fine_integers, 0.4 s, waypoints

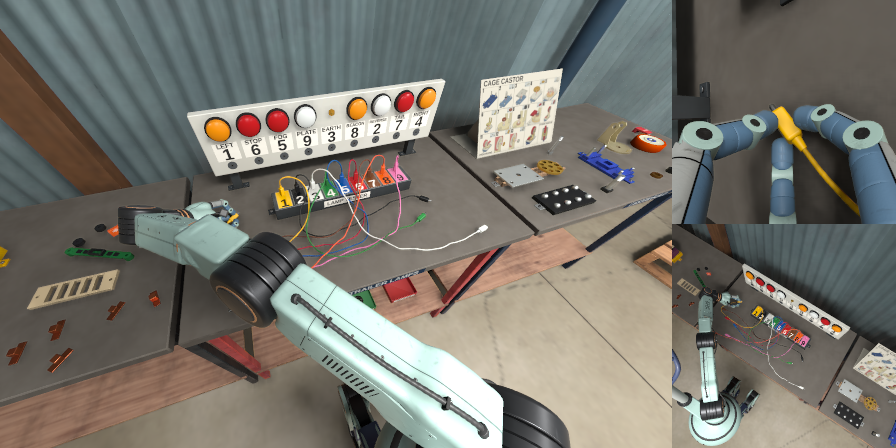R 623 341 20, 54 -52 -66, -48 46 -75, 17, tips 0 -14 147, 16 8 148, -16 8 148. Base. Head -18 50. Camera 54 186 567, 61 -20 -76, -31 -95 0
62263,34052,2041,-10214,23921,-10788,1692,0,-1395,14650,1590,756,14836,-1613,758,14828,0,0,0,-3187,8667

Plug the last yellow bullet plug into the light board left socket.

62265,34051,1565,-10218,23922,-10790,93,0,312,13396,-1194,-627,12665,1131,-616,12660,17,-2,-3,-3174,8660
